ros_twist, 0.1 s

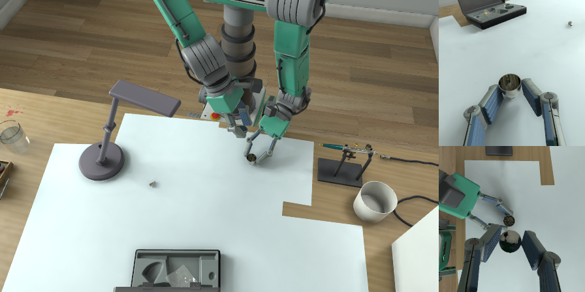R 507 158 153, 5 47 -88, 99 -11 0, 30. L 499 191 24, 87 -30 -38, -29 -95 10, 27. Base. Camera 1035 264 848, -54 -17 -82, -31 95 0

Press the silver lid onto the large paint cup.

right_twist: {linear: {x: 0.000, y: 0.000, z: 0.000}, angular: {x: 0.00, y: 0.00, z: 0.00}}
right_gripper: {position: 0.026}
left_twist: {linear: {x: 0.000, y: 0.000, z: 0.000}, angular: {x: 0.00, y: 0.00, z: 0.00}}
left_gripper: {position: 0.038}
cmd_vel: {linear: {x: 0.000, y: 0.000}, angular: {z: 0.00}}
